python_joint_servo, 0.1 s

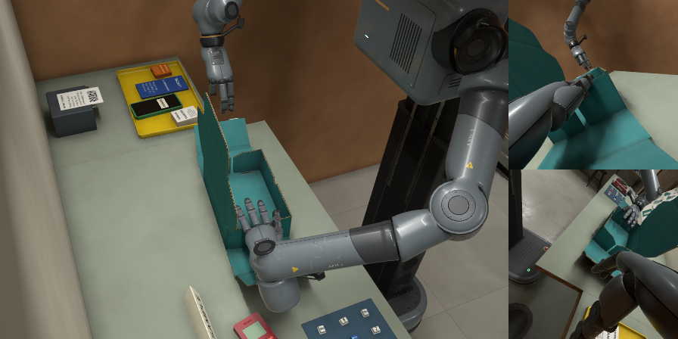R joints 67 100 -100 125 114 -37 -65, 384 -325 103, -2 -16 -99, 13 98 -16, 96, tips 17 -13 122, 29 105 124, 6 107 125, -13 41 67. L joints 35 47 -55 70 134 -70 -94, 461 137 10, -23 -45 -86, 4 88 -47, 27, tips 57 -103 74, 33 -140 100, 6 -153 101, -22 -143 98. Torso joints 779. Base. Camera 837 774 979, -33 -63 -70, -91 42 5
right.servo_j([1.176, 1.750, -1.739, 2.182, 1.992, -0.649, -1.139])
right.gripper.move(0.096)
right.move_thumb(0.017, -0.013, 0.122)
right.move_index(0.029, 0.105, 0.124)
right.move_middle(0.006, 0.107, 0.125)
right.move_ring(-0.013, 0.041, 0.067)
left.servo_j([0.617, 0.822, -0.954, 1.227, 2.341, -1.226, -1.649])
left.gripper.move(0.027)
left.move_thumb(0.057, -0.103, 0.074)
left.move_index(0.033, -0.140, 0.100)
left.move_middle(0.006, -0.153, 0.101)
left.move_ring(-0.022, -0.143, 0.098)
torso.move(0.779)
base.move(0.000, 0.000, 0.000)

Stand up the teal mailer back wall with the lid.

right.servo_j([1.178, 1.740, -1.737, 2.173, 1.995, -0.654, -1.136])
right.move_index(0.029, 0.107, 0.124)
right.move_ring(-0.013, 0.041, 0.066)
left.servo_j([0.626, 0.796, -0.965, 1.182, 2.329, -1.235, -1.641])
left.gripper.move(0.026)
left.move_thumb(0.055, -0.104, 0.075)
left.move_index(0.033, -0.143, 0.097)
left.move_middle(0.006, -0.153, 0.102)
left.move_ring(-0.022, -0.142, 0.099)
